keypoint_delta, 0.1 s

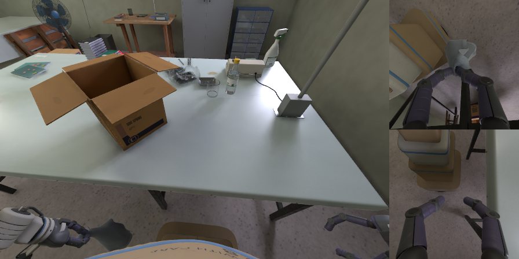R 395 491 29, -50 87 5, 8 -1 100, 37, tips 0 -27 146, 0 27 147. L -392 624 51, 20 98 2, -77 14 62, 2, tips 0 10 145, 0 -9 145. Head 5 48. Camera 1293, 0 74 67, 100 0 0

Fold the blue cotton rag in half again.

R501499503499499496497500497t500499500i500500500 L503496504502500496496502502t500490496i500514493
